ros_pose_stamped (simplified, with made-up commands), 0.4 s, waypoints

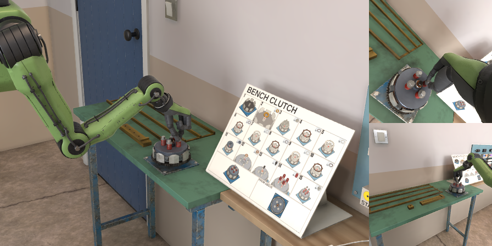R 558 -113 99, 5 -11 -99, 95 31 2, 0, tips 7 37 123, 18 56 125, 7 45 70, -10 41 62. Base. Camera -100 -1589 844, 38 83 -40, 91 -42 1
pose: {position: {x: 0.5584, y: -0.1127, z: 0.0992}, orientation: {x: 0.588, y: 0.807, z: -0.028, w: 0.052}}
gripper: {position: 0.0000}
thumb: {thumb_x: 0.0074, thumb_y: 0.0372, thumb_z: 0.1231}
index: {index_x: 0.0182, index_y: 0.0555, index_z: 0.1249}
middle: {middle_x: 0.0067, middle_y: 0.0445, middle_z: 0.0701}
ring: {ring_x: -0.0098, ring_y: 0.0412, ring_z: 0.0622}
base: {forward: 0.0000, left: 0.0000, turn_left: 0.000}

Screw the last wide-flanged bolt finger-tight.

pose: {position: {x: 0.5584, y: -0.1142, z: 0.0988}, orientation: {x: 0.589, y: 0.806, z: -0.028, w: 0.053}}
gripper: {position: 0.0067}
thumb: {thumb_x: 0.0168, thumb_y: 0.0316, thumb_z: 0.1242}
index: {index_x: 0.0150, index_y: 0.0622, index_z: 0.1249}
middle: {middle_x: 0.0067, middle_y: 0.0445, middle_z: 0.0693}
ring: {ring_x: -0.0098, ring_y: 0.0412, ring_z: 0.0623}
